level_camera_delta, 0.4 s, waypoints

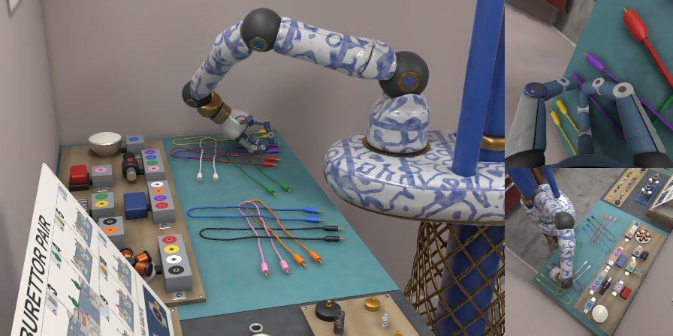R 36 653 1616, 73 67 15, -65 75 -13, 15, tips 0 -26 145, 7 -7 137, -7 -7 137. Base. Camera 1476, 0 41 91, 100 -1 0

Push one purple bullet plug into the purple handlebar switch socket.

R475452489500501514496t500507499i483501490m516501491 B500500500
